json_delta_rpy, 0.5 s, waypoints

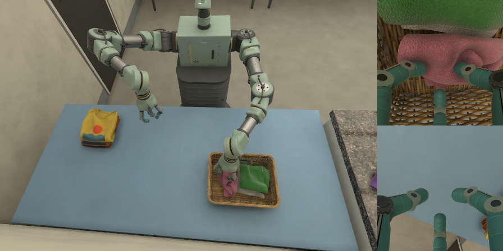R 475 -244 1009, 8 0 -100, 0 -100 0, 36, tips 0 -26 146, 23 13 146, -23 13 146. L 692 132 854, 16 -4 -99, 86 50 12, 41, tips 0 29 146, 25 -14 146, -25 -14 147. Base. Camera 986 37 1835, -49 -10 -87, -8 99 -7

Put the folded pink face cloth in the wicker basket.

{"right": {"position": {"x": 0.4, "y": 0.2, "z": -0.2}, "rotation": {"roll": 0.0, "pitch": 0.1, "yaw": 0.0}, "grip": 0.26, "thumb": {"thumb_x": 0.0, "thumb_y": -0.1, "thumb_z": 0.0}, "index": {"index_x": 0.1, "index_y": 0.1, "index_z": -0.1}, "middle": {"middle_x": -0.1, "middle_y": 0.0, "middle_z": 0.0}}, "left": {"position": {"x": -0.8, "y": -0.5, "z": -4.6}, "rotation": {"roll": 6.0, "pitch": 0.1, "yaw": 0.0}, "grip": 0.30, "thumb": {"thumb_x": 0.0, "thumb_y": 0.3, "thumb_z": -0.1}, "index": {"index_x": 0.4, "index_y": 0.1, "index_z": 0.1}, "middle": {"middle_x": 0.0, "middle_y": -0.3, "middle_z": -0.1}}, "base": {"forward": -0.1, "left": -0.1, "turn_left": 0.0}}
